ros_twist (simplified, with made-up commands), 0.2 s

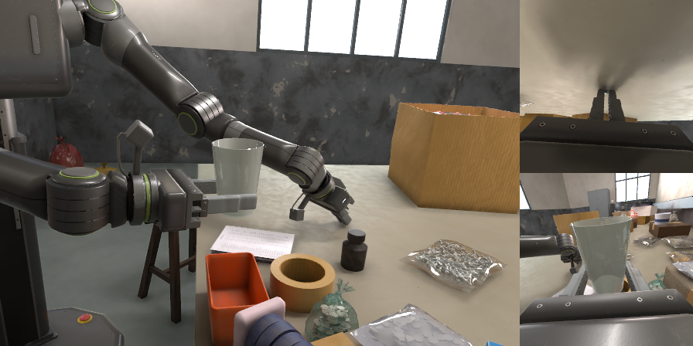R 699 151 182, 34 94 -7, 94 -34 0, 59. L 662 552 15, 16 68 -72, -97 22 0, 7. Camera 1058 -197 365, -65 71 -29, 73 68 5

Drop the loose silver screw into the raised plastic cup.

right_twist: {linear: {x: 0.000, y: 0.000, z: 0.000}, angular: {x: 0.00, y: 0.00, z: 0.00}}
right_gripper: {position: 0.058}
left_twist: {linear: {x: -0.009, y: -0.001, z: 0.056}, angular: {x: 0.00, y: 0.00, z: 0.00}}
left_gripper: {position: 0.007}
